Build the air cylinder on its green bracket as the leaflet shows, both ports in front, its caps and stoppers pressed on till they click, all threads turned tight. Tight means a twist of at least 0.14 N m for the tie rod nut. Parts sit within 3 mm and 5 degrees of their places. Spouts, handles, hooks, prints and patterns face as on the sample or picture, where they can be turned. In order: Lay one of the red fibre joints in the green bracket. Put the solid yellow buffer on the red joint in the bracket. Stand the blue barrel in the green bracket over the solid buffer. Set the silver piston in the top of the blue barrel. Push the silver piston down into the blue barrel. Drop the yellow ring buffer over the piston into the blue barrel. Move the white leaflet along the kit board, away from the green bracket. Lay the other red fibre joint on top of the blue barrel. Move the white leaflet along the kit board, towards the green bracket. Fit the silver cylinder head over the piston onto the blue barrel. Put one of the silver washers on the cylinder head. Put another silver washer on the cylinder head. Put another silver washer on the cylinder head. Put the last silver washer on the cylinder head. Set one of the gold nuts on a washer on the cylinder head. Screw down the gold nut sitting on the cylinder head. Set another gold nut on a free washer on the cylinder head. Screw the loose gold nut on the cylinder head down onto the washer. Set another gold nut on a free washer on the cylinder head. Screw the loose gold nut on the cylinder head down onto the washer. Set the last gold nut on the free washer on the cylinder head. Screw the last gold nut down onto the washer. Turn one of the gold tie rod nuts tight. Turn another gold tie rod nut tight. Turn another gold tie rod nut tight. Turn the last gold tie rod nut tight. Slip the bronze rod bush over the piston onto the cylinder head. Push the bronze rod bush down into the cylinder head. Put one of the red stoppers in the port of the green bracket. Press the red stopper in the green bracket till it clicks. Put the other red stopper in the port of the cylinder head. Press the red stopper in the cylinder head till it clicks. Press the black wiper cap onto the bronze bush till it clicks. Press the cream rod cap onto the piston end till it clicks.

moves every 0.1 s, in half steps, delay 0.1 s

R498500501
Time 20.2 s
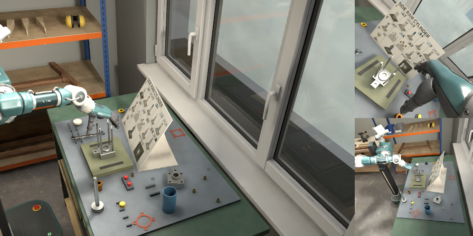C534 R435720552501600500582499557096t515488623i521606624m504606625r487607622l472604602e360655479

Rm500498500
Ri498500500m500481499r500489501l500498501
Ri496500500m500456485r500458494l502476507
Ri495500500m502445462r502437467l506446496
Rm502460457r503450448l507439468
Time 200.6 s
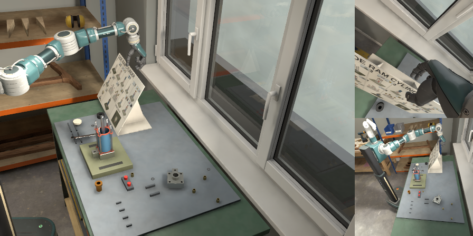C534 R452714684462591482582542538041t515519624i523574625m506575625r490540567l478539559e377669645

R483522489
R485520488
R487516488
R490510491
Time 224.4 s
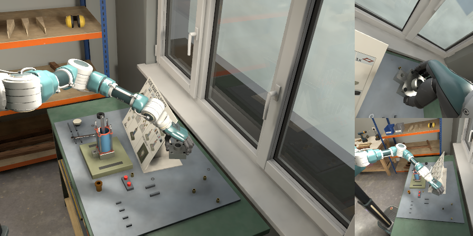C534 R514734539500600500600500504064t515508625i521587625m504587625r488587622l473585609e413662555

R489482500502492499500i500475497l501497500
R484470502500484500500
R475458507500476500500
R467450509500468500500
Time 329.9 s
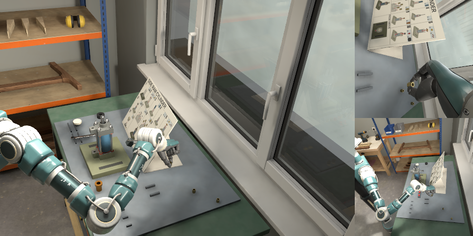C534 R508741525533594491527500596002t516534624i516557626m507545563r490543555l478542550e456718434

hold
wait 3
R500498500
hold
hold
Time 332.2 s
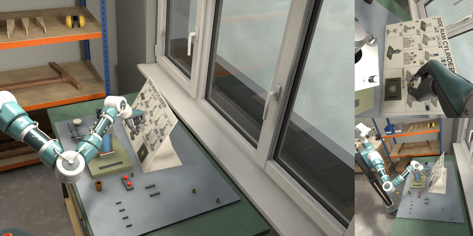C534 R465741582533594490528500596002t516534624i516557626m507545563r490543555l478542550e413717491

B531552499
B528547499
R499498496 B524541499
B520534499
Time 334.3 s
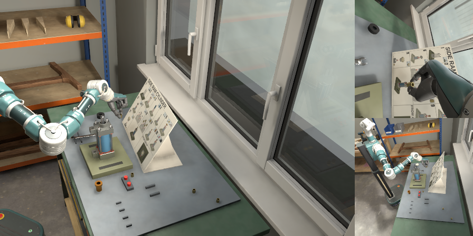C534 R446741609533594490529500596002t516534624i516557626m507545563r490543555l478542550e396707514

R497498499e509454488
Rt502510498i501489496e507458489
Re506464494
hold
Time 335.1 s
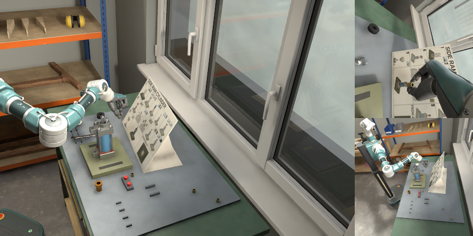C534 R446740608532594489531500595003t517534625i516557625m507545563r490543555l478542550e397697512

R491482480500522500500
R491476474499530498500
R488474470499536498500
R488470470500538500500
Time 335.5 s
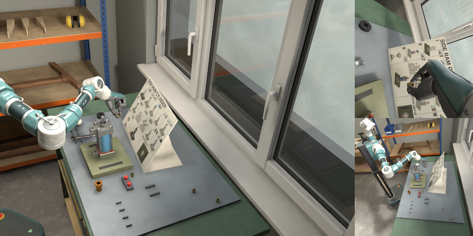C534 R444736603530594483549500587003t517534625i516557625m507545563r490543555l478542550e396700511

R487470469500538500500
R489472468500540500500e501492497
R489472468500540500500e503492503
R489472468498538501500e505494507
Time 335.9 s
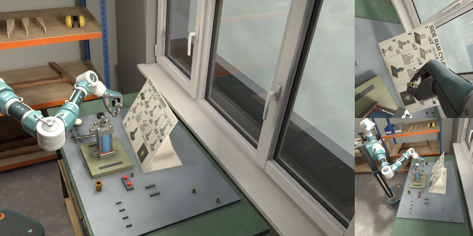C534 R442730596524594476572500570003t517534625i516557625m507545563r490543555l478542550e396699511

R487472469500538500500e504494505
R487472469499538498500
R489472468497540499500
R489470468498540501500
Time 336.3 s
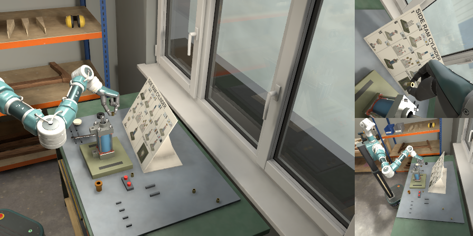C534 R440725590517594470588500547003t517534625i516557625m507545563r490543555l478542550e397697512

R489474468500538500500
R489478470500538500500t500511497
R491490474500536500500
R492502477498532501500
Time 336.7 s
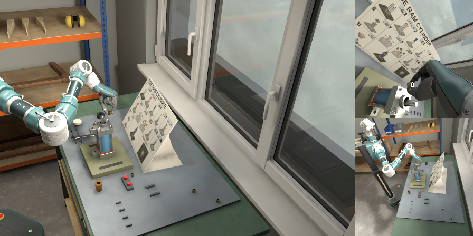C534 R437721583508594467598500522002t516534625i516557625m507545563r490543555l478542550e399696514

R494510483498524501500
R494510489500516500500
R496506495500508500500
hold
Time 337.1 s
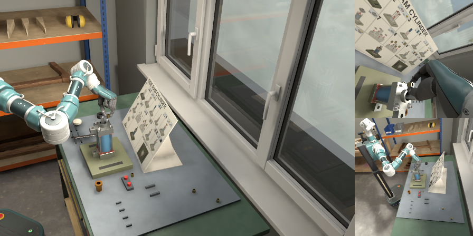C534 R437723581503594466600500509002t516534625i516557625m507545563r490543555l478542550e399695514

hold
hold
R493504505
R488508508
R487510511
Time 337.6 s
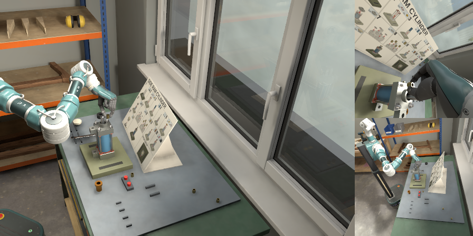C534 R436724582503594466600500509002t516534625i516557625m507545563r490543555l478542550e400694515

R489508510
hold
hold
hold
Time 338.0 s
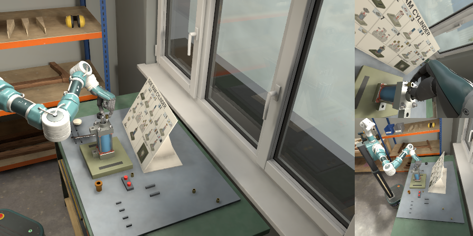C534 R435725583503594466600500509002t516534625i516557625m507545563r490543555l478542550e400693515

R497500499
R496502499
R496506499
R497506499
R497508499
R497508499
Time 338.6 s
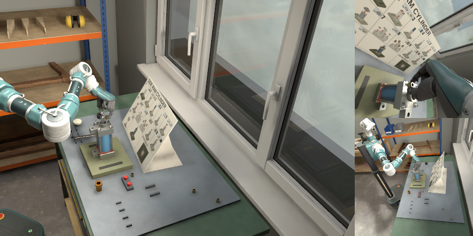C534 R435726583503594466600500509002t516534625i516557625m507545563r490543555l478542550e400694515

R497506499
R497504499
hold
hold
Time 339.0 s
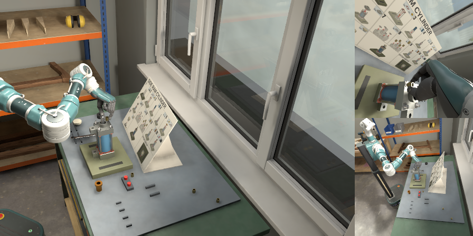C534 R435728583503594466600500509003t516534624i516558626m507545563r490543555l478542550e400694515

R496498499t500505498i501495498
R496496499t501500500i500499500
Rt500499500i500501500
R497492499t500498500i500501500
R497478499t500498500i500502500
R497466499t500497500i500502500
R497460499t500495500i499506499m500498503r500498504l500499503
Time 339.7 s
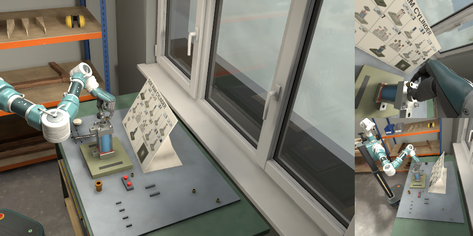C534 R435725583503594466600500509006t516532625i516560626m507545563r490543555l478542550e400693515

R497464499t499496500m500499503
R498476501t499498500i499504500m500499507r500498507l501498506
Rr500500504l500499503
R497498499r500500504
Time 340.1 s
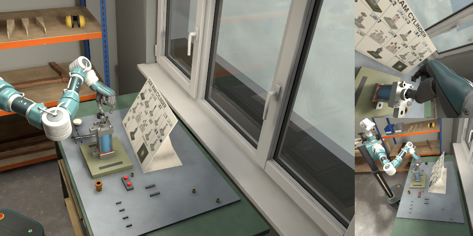C534 R435719583503594466600500509012t515527625i515566625m507544568r490541561l479540555e401692516

Rm499500502l500500502
Rm499500502r500500502
R496492499m500500502r500500502e499490498
R496482499m500500502l500500502e499480496
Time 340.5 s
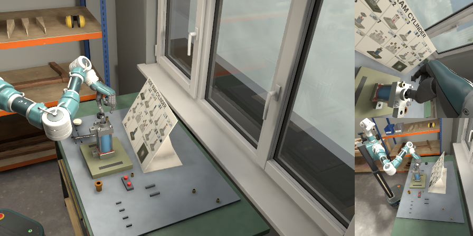C534 R435719583503594466600500509012t515527625i515566626m506543571r490541565l478540558e401691516

R497468499m500500502r500499501e499470496
R497458499m500500502l501500501e499464498
R497450499e500464500
R496452499e500466500
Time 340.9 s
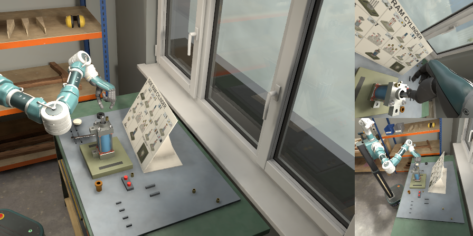C534 R435710583503594466600500509012t515527625i515566626m506543574r490540566l479540559e401684516

R498460501e499468498
R498466501e497468499
R497462499e497464497
R496454499e497458497
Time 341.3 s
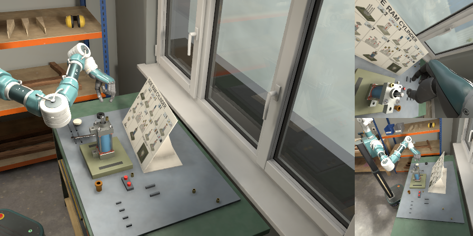C534 R435702583503594466600500509012t515527625i515566626m507543574r490540566l479540559e401676517

R496452499e499456496
R497454499e499458498
R497462499e499466496
R497464499e497470499
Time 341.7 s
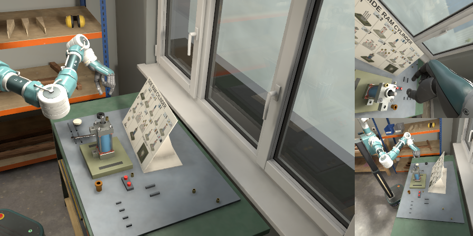C534 R435693583503594466600500509012t515527625i515566626m507543574r490540566l479540559e401667516

R496458499e497464499
R496454499e497456497
R496454499e499456496
R497458499e497462497
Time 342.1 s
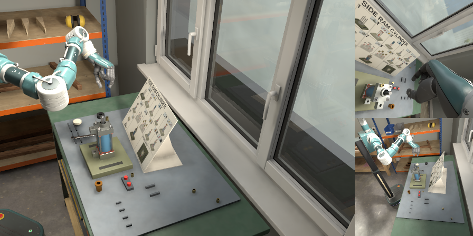C534 R435684583503594466600500509012t515527625i515566626m507543574r490540566l479540559e401658516

R497458499e497462499
R497462499e497460497
R496470499e497468497
R496484499e498484494
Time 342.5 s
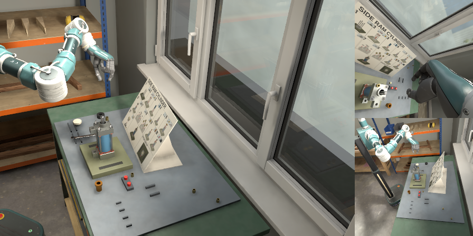C534 R435677583503594466600500509012t515527625i515566626m507543574r490540566l479540559e401650516

hold
hold
hold
hold
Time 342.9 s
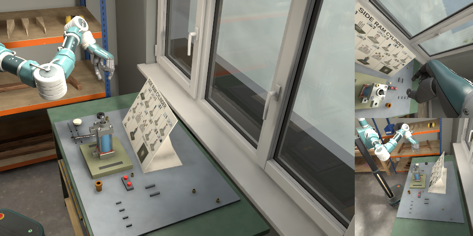C534 R435677583503594466600500509012t515527625i515566626m507543574r490540566l479540559e401649516

R496490499500494500500
R496480499501486502500
R496470499501476504500
R495464498502470506500
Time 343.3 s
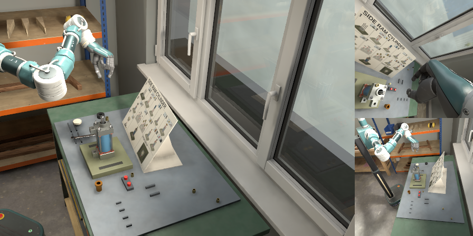C534 R435673583504594467598502518012t515527625i515566626m507543574r490540566l479540559e400651515

R495464498502466506500
R495468498503464508500
R497474499503462508500
R497482499503462508500
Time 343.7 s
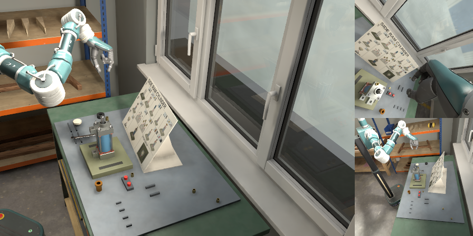C534 R435667583508595470590506543012t515527625i515566626m507543574r490540566l479540559e398656513

R496490499502462506500
R496498499502462506500
R495508498503462508500
R495514498503462508500
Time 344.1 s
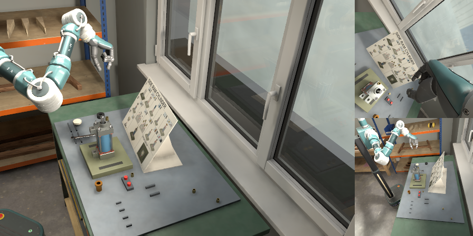C534 R435666583511596474574509566012t515527625i515566626m507543574r490540566l479540559e395662511

R496524499503462508500
R497532499502462506500
R497538499502462506500e475530483
R495542498503462508500e475528483
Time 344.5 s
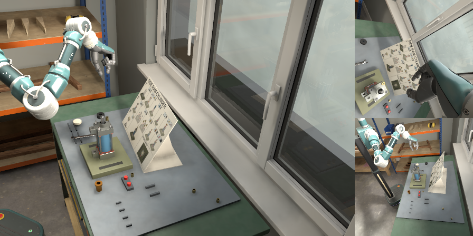C534 R435673583513597479553511584012t515527625i515566626m507543574r490540566l479540559e391668509

R495544498503462508500e476528487
R496546499503462508500e480526490
R497544499503462508500
R497544499503462508500
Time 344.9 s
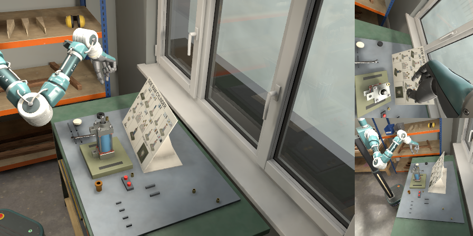C534 R434682583513598485527512596012t515527625i515566626m507543574r490540566l479540559e387673507

R497546499503462508500
R496544499505462507500
R496544499503462508500
R497544499502462506500
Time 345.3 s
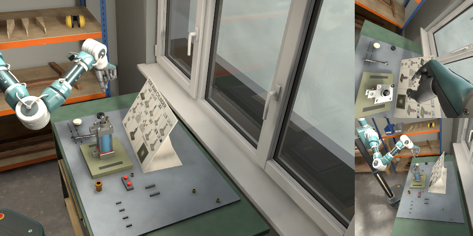C534 R434692583511599490499510599012t515527625i515566626m507543574r490540566l479540559e385676507

R498544501502460506500
R497544499503462508500
R497544499503462508500
R497544499503462508500
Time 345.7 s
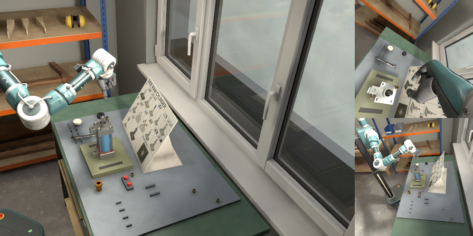C534 R434702583508600494472508596012t515527625i515566626m507543574r490540566l479540559e386676508

R497544499502462506500
R497544499502462506500
R497544499503462508500
R497542499503462508500
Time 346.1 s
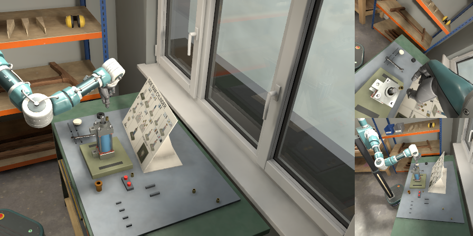C534 R434711583504600498446504584012t515527625i515566626m507543574r490540566l479540559e389675511

R497540499502464506500
R496536501502468506500e521484522
R496526499501476504500
R497516499501484502500
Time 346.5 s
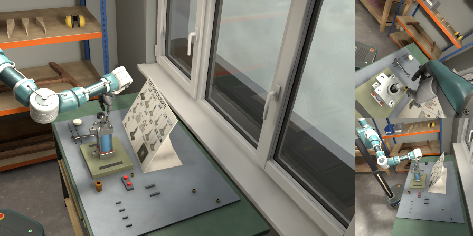C534 R434719583500600500428500570012t515527625i515566626m507543574r490540566l479540559e393672516

R497508499501492502500
hold
hold
hold
R497508499
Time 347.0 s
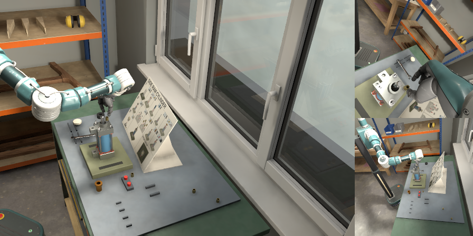C534 R434720583499600500426500567012t515527625i515566626m507543574r490540566l479540559e394672517

R499518498501500497500
R499524498
R497524499
R497522499500502500500
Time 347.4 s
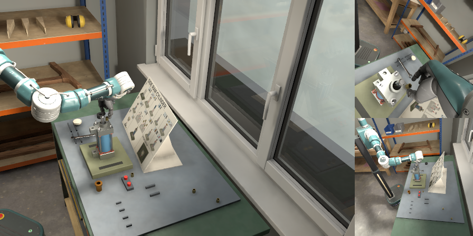C534 R435725583500600500426500567012t515527625i515566626m507543574r490540566l479540559e393674517

R497518499
R497510499
hold
R496498499
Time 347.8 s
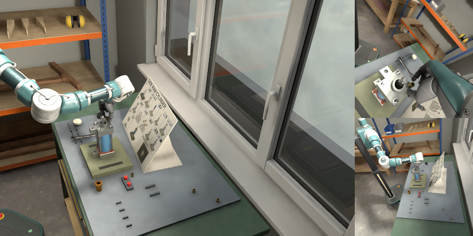C534 R435728583500600500427500568012t515527625i515566626m507543574r490540566l479540559e393675518

hold
Rt500504500i500496500
Rt500506500i501494500
Ri501494500
Rt500505500i501494500
Rt500500499i501494500
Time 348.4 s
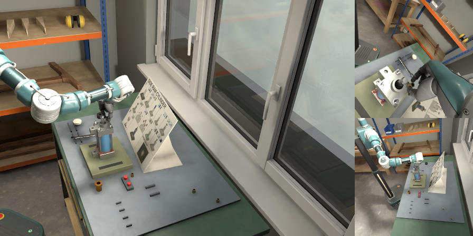C534 R435728583500600500427500568005t515532625i516560626m507543574r490540566l479540559e393675518

Ri501494500
Rt500506498i500496498
Rt501511498i501493497m500500498r500500498l500500499
Rt501515496i502489495m500500497r500500497l500500497
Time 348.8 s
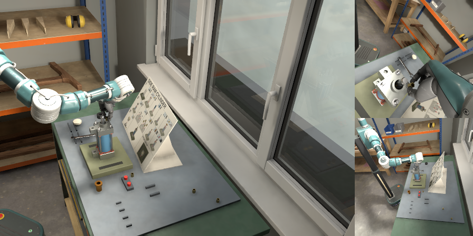C534 R435728583500600500427500568004t515532624i516557626m506543574r490540566l479540559e393675518

Rm500500497
Rm500500497r500500497l501500498
Rt501512497m500500497r500500497l501501498
Rm500500497l500501498
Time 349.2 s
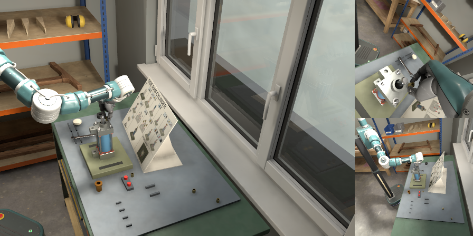C534 R435728583500600500427500568002t515534624i516557625m507544569r491540562l479540556e393675518

Rm500500497r500500497l500500498
Rm500500497l500500498
Rm500500497r500501497l500500498
hold
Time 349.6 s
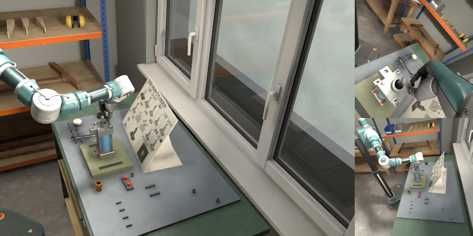C534 R435728583500600500427500568002t515533625i516557625m507544566r491540558l479540553e393675518

Rm500501498l500501498
Rm500501498r499501499
hold
hold
Rr500501499
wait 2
Rt501506498i501494498m500500501r500499501l500500501
Rt500496500i500504500m500500502r500499502l500499502
Rt498495500i501505500m500500503r500499503
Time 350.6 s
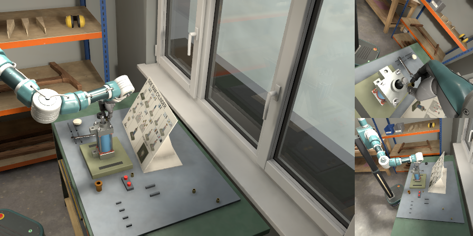C534 R435728583500600500427500568003t515533625i517557625m507545564r490542557l478541551e393675518

Rt494497500i505503500m500500503r500500503l501499502
Rt491502500i509499500l501500502
Rt490505500i510495500m500500502r500500502
Rt493507500i506494500l500500501
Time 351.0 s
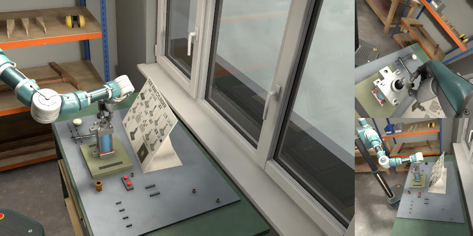C534 R435728583500600500427500568007t508531625i524560625m507545567r490541560l479540554e393675518

Rt500508500i500492499m500500502l500500501
Rt507511499i495489497r500500501
Rt511512498i494488496
Rt511507499i496493498
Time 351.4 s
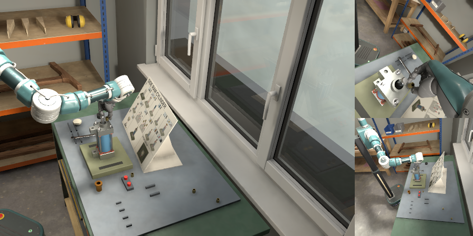C534 R435728583500600500427500568000t506538625i525552625m507545569r490541561l478540555e393675518

hold
Rt510507498i496492496l501500501
Rt510508498m500500501r500500501
Rt511509497i496491496
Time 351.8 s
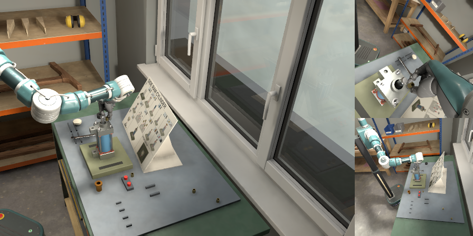C534 R435728583500600500427500568000t508536625i523553626m507545569r490541562l479540556e393675518

Rt511511496
Ri497490496
Rt510513496
hold
